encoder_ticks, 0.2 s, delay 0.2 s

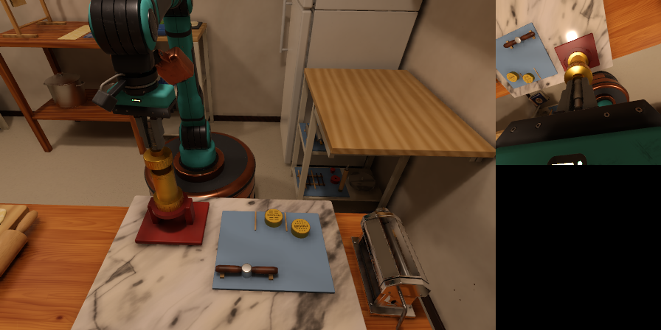R joints 0 4 87 0 89 -167, 700 -1 296, 0 0 -100, -22 -98 0, 15. Camera 1192 154 628, -77 7 -64, 8 100 1
2049,2095,3040,2047,3056,143,15

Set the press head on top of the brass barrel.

2047,2094,3043,2047,3054,145,0
